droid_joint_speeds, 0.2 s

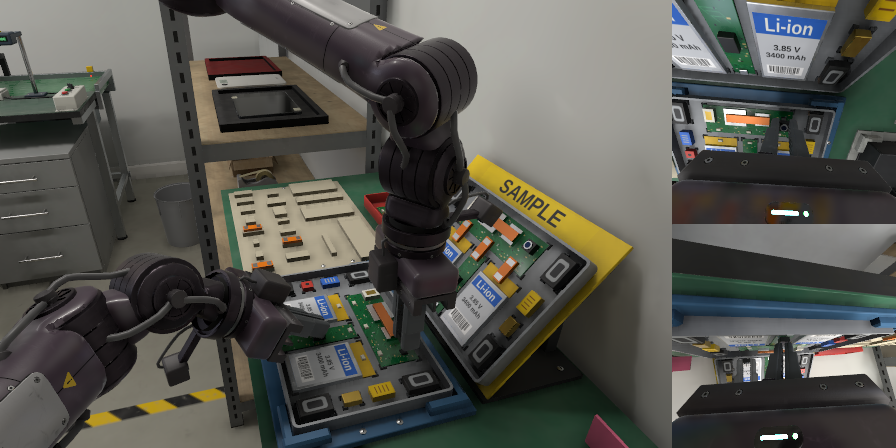R joints 14 19 -76 100 43 -47 23, 452 56 23, 77 25 -59, -30 95 1, 2. L joints 83 -1 -112 53 -69 7 -33, 549 2 33, 0 0 -100, 0 -100 0, 13. Torso joints 772. Base. Camera 358 -368 399, 24 85 -47, 96 -28 0

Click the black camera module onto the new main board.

[0.00, 0.00, 0.00, 0.00, 0.00, 0.00, 0.00, 0.94, -0.08, -0.04, -0.05, -0.11, 0.07, -0.01, -0.04, 1.00, 0.000, 0.000, 0.000, 0.00]
